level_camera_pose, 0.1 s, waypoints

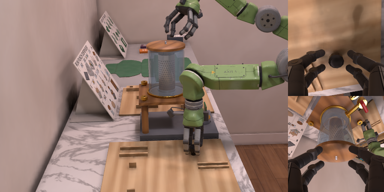R 116 318 1540, -43 79 -44, 71 0 -71, 55, tips 19 -36 146, 18 35 146, -18 35 146, -18 -35 146. L 147 657 1242, 0 100 0, 26 -1 97, 47, tips 19 31 147, 18 -31 147, -18 -32 146, -18 31 147. Base. Camera 697, -1 35 94, 100 4 0
R529579635457579456571500429055t500500500i500500500m500500500r500500500 L537664561500600500526499597047t500500500i500500500m500500500r500500500 B500500500

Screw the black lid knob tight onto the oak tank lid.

R529579635457579456571500430055 L537664561500600500526500596038t500495500i500505500m500505500r500495500
